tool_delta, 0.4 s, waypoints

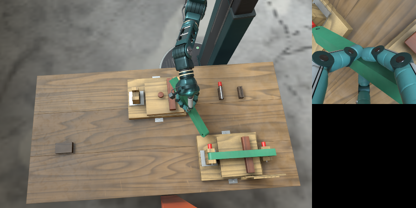R 128 1066 319, 6 85 -53, -22 53 82, 20, tips 0 -10 153, 4 2 150, -35 20 155. Base. Camera 1221, -1 95 30, 100 1 0

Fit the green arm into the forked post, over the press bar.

R519492499484534440486t500502499i494496496m507497499 B500500500
